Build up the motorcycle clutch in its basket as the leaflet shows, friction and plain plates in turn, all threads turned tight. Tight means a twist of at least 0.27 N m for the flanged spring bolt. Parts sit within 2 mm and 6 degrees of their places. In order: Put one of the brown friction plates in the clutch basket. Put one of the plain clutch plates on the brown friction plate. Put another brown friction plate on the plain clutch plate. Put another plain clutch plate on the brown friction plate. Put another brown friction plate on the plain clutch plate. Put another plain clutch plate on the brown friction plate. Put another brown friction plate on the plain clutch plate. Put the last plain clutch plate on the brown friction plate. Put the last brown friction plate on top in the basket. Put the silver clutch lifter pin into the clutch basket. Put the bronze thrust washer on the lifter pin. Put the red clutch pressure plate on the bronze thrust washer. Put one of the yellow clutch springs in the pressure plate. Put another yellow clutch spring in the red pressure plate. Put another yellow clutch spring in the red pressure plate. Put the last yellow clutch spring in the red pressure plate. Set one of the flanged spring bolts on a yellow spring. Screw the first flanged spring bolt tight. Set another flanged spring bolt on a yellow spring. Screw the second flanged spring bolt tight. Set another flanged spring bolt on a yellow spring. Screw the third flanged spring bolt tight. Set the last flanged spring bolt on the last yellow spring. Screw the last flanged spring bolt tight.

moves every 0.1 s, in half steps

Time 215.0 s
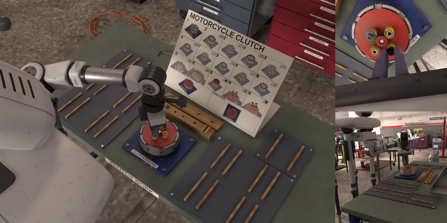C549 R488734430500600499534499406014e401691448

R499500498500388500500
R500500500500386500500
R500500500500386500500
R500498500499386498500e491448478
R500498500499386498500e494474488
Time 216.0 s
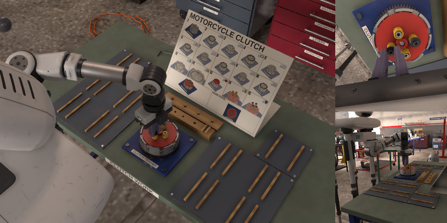C549 R488734429500600499566501575014e399677442

R500500500500386500500e500498500
R500500500500386500500e501506502
R500500500500386500500e500502500
R500500500500386500500e500498500
R500500500500386500500e499494498
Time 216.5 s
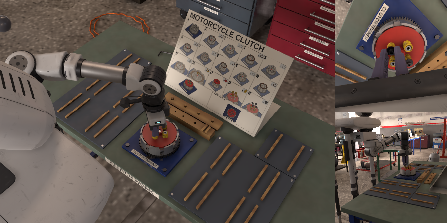C549 R488734430500600499468501595014e399676442

R500500500500386500500e499506503
R500500500500384500500e499496498
R500500500502386499500e500500500
R500500500502386499500e499498498
R500500500500386500500e501504502
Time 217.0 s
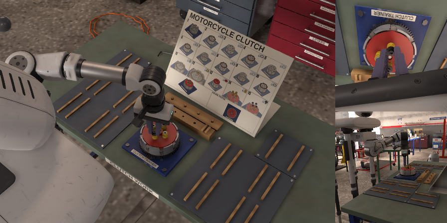C549 R488734429500600500402500521014e399676442

R500500500499386498500e498494496
R500500500499386498500e499498498
R500500500500386500500e501482493
R500500500500386500500
R500500500500392500500e500480491
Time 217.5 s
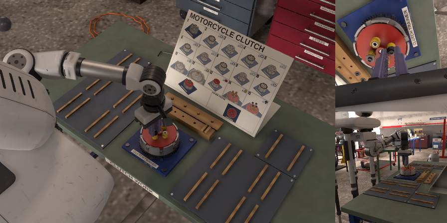C549 R488734430500600500433500426014e399672440

R500500500500432500500e500508504
R501500502500474500500
R500500500
hold
hold
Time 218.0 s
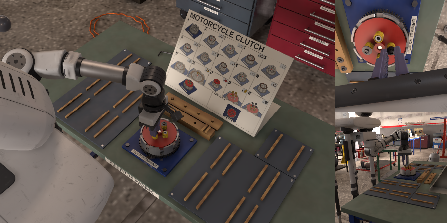C549 R488734429500600500458500409014e399673441

hold
R500504500
R500506500500500500486
hold
R500502500
hold
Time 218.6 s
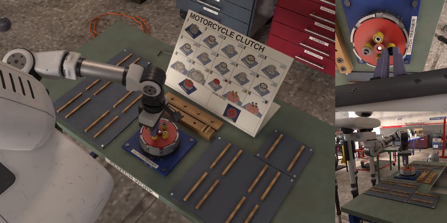C549 R488735429500600500458500409009e399673441

hold
R500506500498500501500
R500510500498508501500
R500512500498546501500
R500514500498588501500
R500516500498610501500e504562525
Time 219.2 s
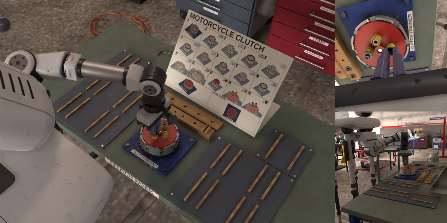C549 R488735429499600499432499427008e399677443

R500518500498616501500e504566525
R500520500498616501500e506562521
R500522500498616501500e505558518
R500524500497616499500e507558514
R500526500498616501500e502534508
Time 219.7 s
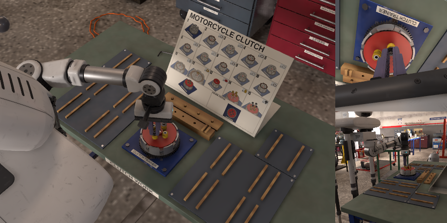C549 R488735430500600499402500521008e401690447

R500528500498616501500e497518504
R500528500498616501500
R500528500498618501500e499516503
R500528500498618501500e499518503
R500528500498618501500e498512501
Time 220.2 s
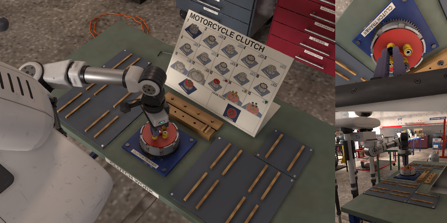C549 R488735430500600499468501595009e401692448

R500530500498618501500e498512501
R500528500498620501500e496514502
R502528499498620501500e498508501
R502528499498618501500e497518504
R500528500498618501500e496508500
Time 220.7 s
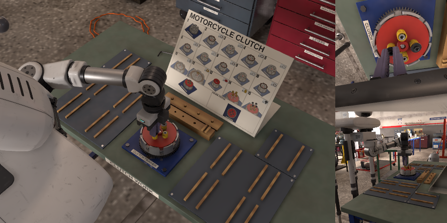C549 R488735430500600499566501575009e401692448

R500530500498620501500e496514502
R500528500498620501500e494510501
R500528500500620500500e498512501
R500526500499618498500e498520501
R501526502499618498500e497512499
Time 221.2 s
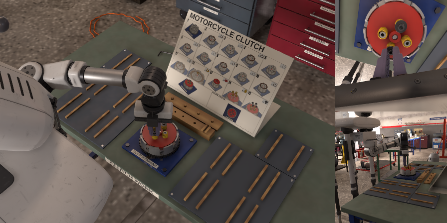C549 R488735429500600499598500480009e401692448

R502524504499618498500e498518501
R503524505499618498500e495506498
R505522506499610498500e496514502
R506522504499572498500e497518504
hold
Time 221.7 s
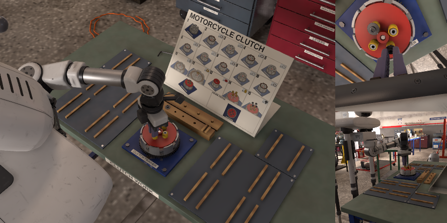C549 R487735429500600499544499410009e401692448

hold
hold
R508510503
R508502503499502498510
R508500503499502498505
